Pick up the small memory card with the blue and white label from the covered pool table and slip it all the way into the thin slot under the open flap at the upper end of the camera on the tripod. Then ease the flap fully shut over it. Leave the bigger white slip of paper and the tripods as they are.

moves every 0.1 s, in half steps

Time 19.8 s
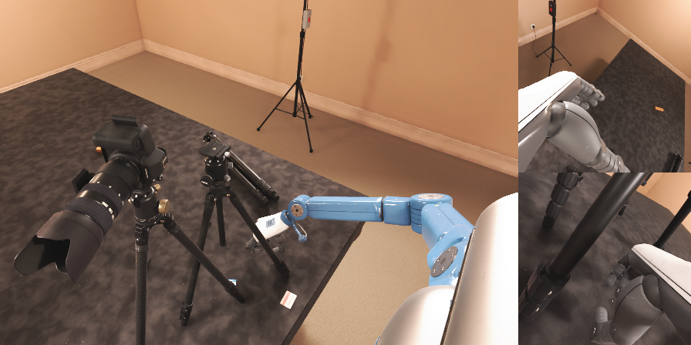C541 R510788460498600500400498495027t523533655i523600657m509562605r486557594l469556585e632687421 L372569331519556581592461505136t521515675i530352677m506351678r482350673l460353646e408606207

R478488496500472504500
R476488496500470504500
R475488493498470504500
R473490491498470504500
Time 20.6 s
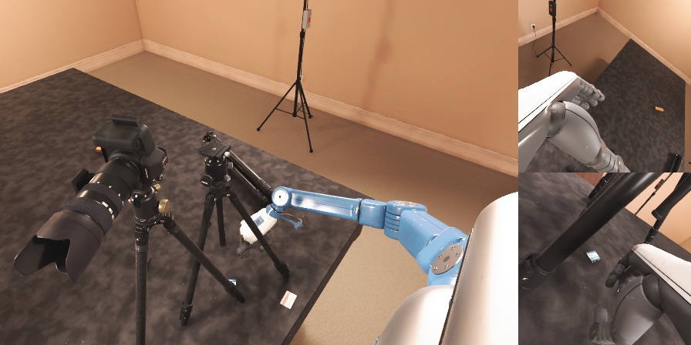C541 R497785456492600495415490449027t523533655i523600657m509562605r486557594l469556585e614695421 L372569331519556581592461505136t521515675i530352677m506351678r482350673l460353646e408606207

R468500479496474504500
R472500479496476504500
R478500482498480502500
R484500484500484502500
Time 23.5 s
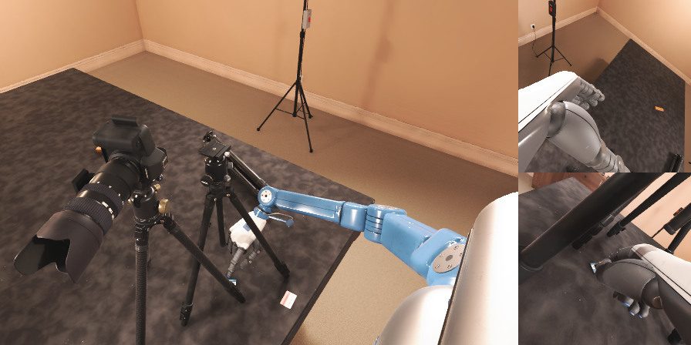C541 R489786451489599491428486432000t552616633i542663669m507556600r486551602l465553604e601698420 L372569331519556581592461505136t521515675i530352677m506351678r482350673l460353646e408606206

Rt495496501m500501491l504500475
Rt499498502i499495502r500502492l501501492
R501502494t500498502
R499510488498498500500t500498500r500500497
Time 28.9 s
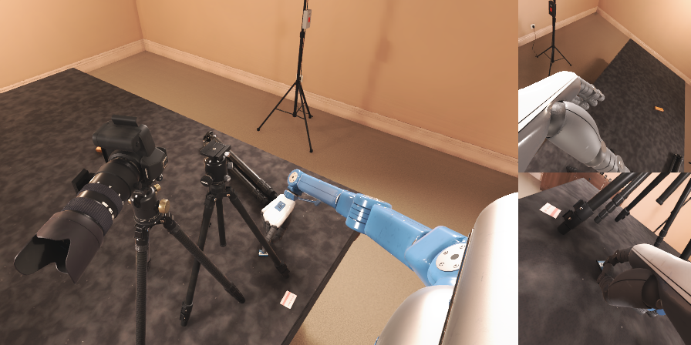C541 R521793483489599489429484431000t547611634i541656672m507557591r486554584l469553578e587692424 L372569331519556581592461505136t521515675i530352677m506351678r482350673l460353646e408606206

R502494498
R502484498
R503472494i500495502
R497460488i500499501
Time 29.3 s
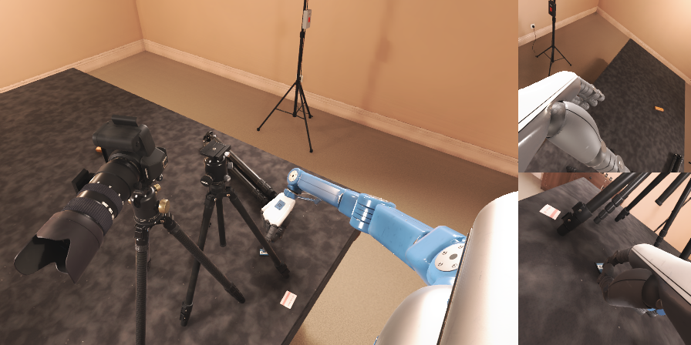C541 R521791483490599490429486431000t547611634i540651674m507557591r486554584l469553578e593692424 L372569331519556581592461505136t521515675i530352677m506351678r482350673l460353646e408606206

R498460484i500504499
R496466483i500505498
R497476488
hold
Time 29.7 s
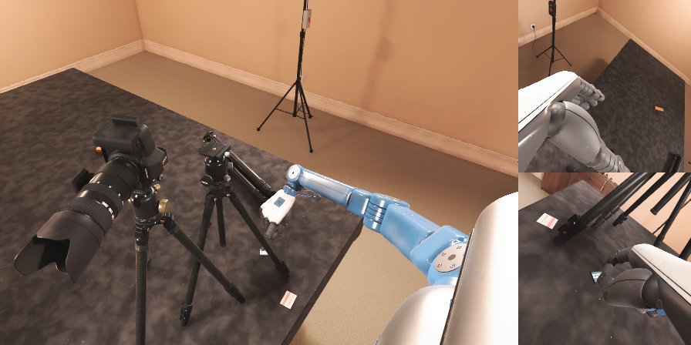C541 R520784480491599491429487431000t547611634i541655673m507557591r486554584l469553578e601691425 L372569331519556581592461505136t521515675i530352677m506351678r482350673l460353646e408606206

R500496496
hold
hold
hold
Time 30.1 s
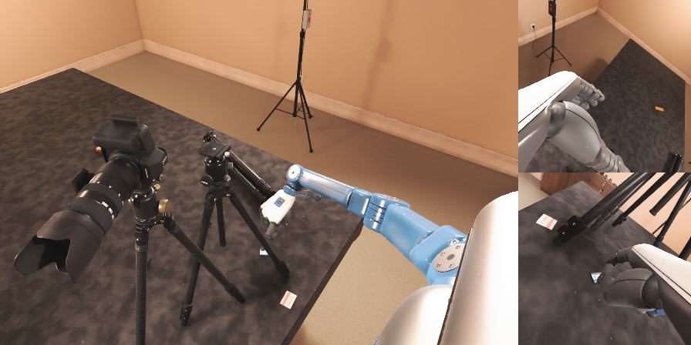C541 R520784480490599490429486431000t547611634i541656672m507557591r486554584l469553578e601691424 L372569331519556581592461505136t521515675i530352677m506351678r482350673l460353646e408606206

hold
R500494496
R500494496
hold
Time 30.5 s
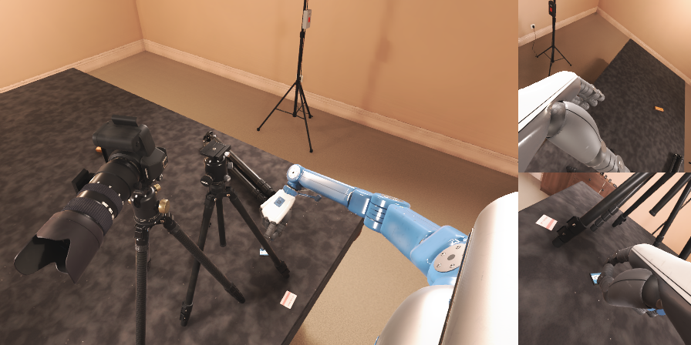C541 R520784480490599490429486431000t547611634i541656672m507557591r486554584l469553578e602691425 L372569331519556581592461505136t521515675i530352677m506351678r482350673l460353646e408606206

hold
Rt500498503i499500500
Rt498479522i494499502m501500502
Rt491438543i488496503m501502507r500500502l501500501
Rt482401541i486493504m501502510r500502507l501501504
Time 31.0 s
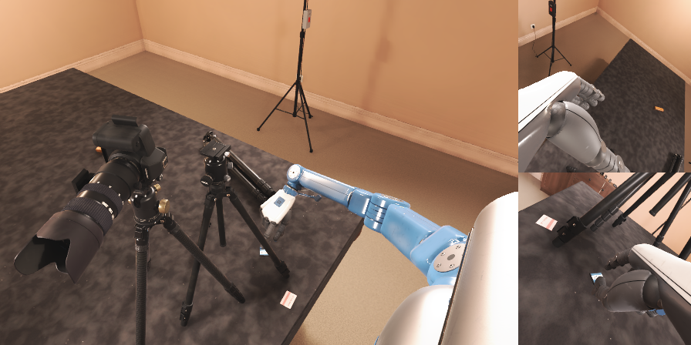C541 R520784480490599490429486431011t542573668i532654675m508558595r486554585l469553578e602691425 L372569331519556581592461505136t521515675i530352677m506351678r482350673l460353646e408606206

Rt482407521i489493502m501501509
Rt483435501i492496501m500502507r500501505l501501503
Rt490465494m500503505r500501502l501500502
Rr500501502l501501502
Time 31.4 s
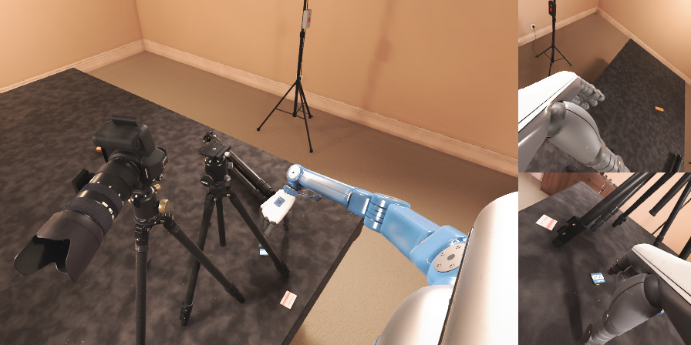C541 R520784480490599490429486431095t522488677i522649676m509561604r486555591l470554582e602691425 L372569331519556581592461505136t521515675i530352677m506351678r482350673l460353646e408606206

Rr500501502
R501496494500504500500t500505501i500497501r500501502l500501502
R499496488500510498500t500510501i500494502r500501502
R498496482502516498500t500512501i500491502
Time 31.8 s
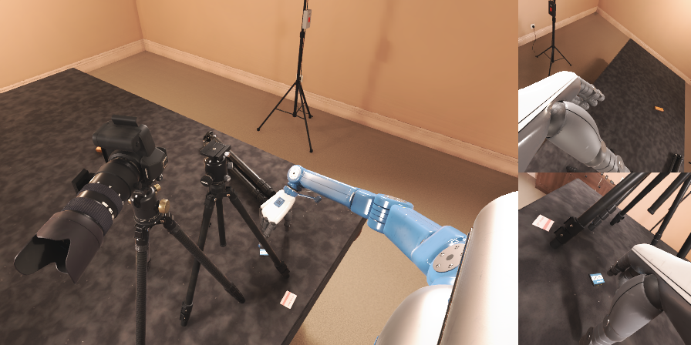C541 R519784479491599491425487435089t522493677i521644678m509562605r486557594l469555585e604692424 L372569331519556581592461505136t521515675i530352677m506351678r482350673l460353646e408606206

R496498477502520498500t500511500i500489501
R495498475502524498500t500510500i500489500
R493496473502526498500t500511500i500490500e547498493
R493496473502526496500t500511500i500491500e545496493
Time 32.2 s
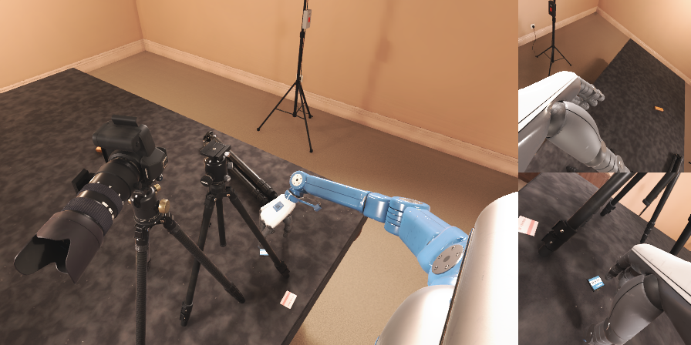C541 R518784475493600493416490447071t522504677i521631678m509562605r486557594l469555585e616692422 L372569331519556581592461505136t521515675i530352677m506351678r482350673l460353646e408606206

R493496473502526498500t500511500i500490500e541498490
R493496473502526498500t500511500i500490500
R495496473502526498500t500509499i500490500
R495496473502526498500t500509494i500490497
